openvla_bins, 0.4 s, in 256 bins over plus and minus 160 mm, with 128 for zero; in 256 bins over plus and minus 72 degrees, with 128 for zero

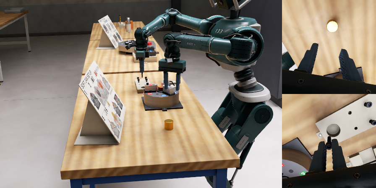R 6 -141 2148, 3 95 32, 17 -32 93, 12. L 137 -31 1624, 2 95 31, -91 -11 40, 42. Base. Camera 692, -2 -95 -32

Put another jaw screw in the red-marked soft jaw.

151 130 44 128 128 128 0 128 128 128 128 128 128 97 128 128 128
